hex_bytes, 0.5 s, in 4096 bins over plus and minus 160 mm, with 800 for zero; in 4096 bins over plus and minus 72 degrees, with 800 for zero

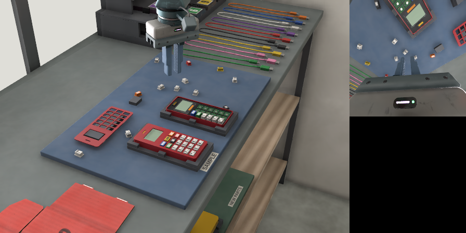R -4 486 906, 0 100 0, -88 0 -48, 14. Camera 556, 0 57 82, 100 0 0

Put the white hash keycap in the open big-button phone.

1D270D85F7FE7FDB60DEC
